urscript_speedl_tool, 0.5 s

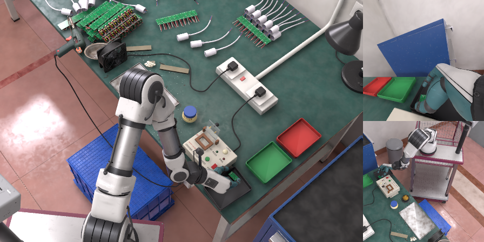R 236 1535 648, 57 63 52, 67 0 -74, 28, tips 15 17 125, 15 77 125, 6 44 74, -10 40 66. Camera 1592, 3 87 49, 100 -3 0

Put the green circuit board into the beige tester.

speedl(in_tool([-0.027, 0.014, 0.038, 0.00, 0.02, 0.00]), a=5)
rq_move(181)
set_thumb([0.000, 0.000, 0.000])
set_index([0.000, 0.000, 0.000])
set_middle([0.000, 0.000, 0.000])
set_ring([0.000, 0.000, 0.000])
